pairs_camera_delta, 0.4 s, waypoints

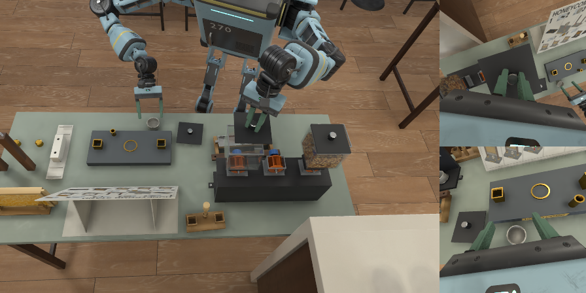R -294 -133 1345, 4 97 23, -99 8 -15, 79. L 99 -63 939, -23 72 66, -87 -46 19, 21. Base. Camera 1210, 8 -50 -86

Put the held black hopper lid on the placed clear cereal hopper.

R: position x=-8 y=-3 z=+25 rotation rx=+0.0 ry=+0.0 rz=-0.1 | L: position x=-14 y=+15 z=+12 rotation rx=-0.3 ry=-1.2 rz=-2.3 grip=-21 | base forward=+0 left=+0 turn_left=+0.0
